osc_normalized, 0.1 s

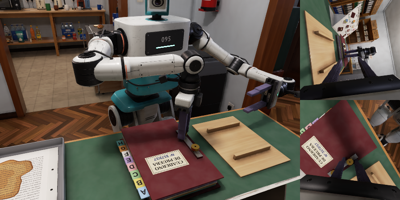R 454 -127 74, 0 0 -100, -56 83 0, 38. L 495 167 134, 0 -100 -5, -1 -5 100, 64. Base. Camera 907 -564 536, -74 48 -48, 53 85 2

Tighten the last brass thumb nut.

[0.000, 0.000, 0.000, 0.001, 0.000, 0.008, 0.41, 0.000, 0.000, 0.000, 0.000, 0.000, 0.000, 0.01, 0.000, 0.000, 0.000]
